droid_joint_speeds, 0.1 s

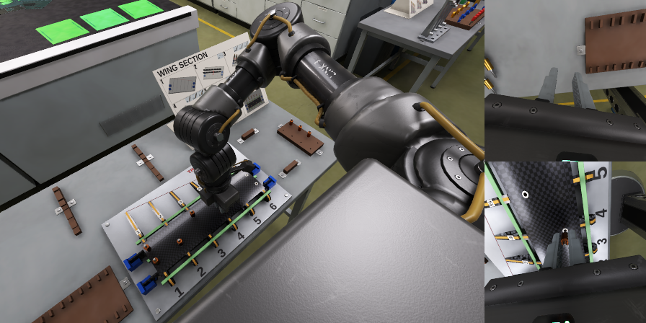R joints 90 26 -116 127 -69 -15 95, 377 -189 931, 0 0 -100, -100 -6 0, 11. L joints 95 72 -111 123 -76 -7 -57, 371 449 973, 0 0 -100, -29 -96 0, 26. Torso joints 830. Base. Camera 108 -46 1518, 48 -39 -79, -63 -78 0

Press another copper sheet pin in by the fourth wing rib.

[-0.06, -0.03, -0.01, -0.04, 0.01, -0.05, -0.01, 1.00, 0.00, 0.01, 0.00, -0.01, 0.01, 0.00, -0.02, 0.77, 0.000, 0.000, 0.000, 0.00]
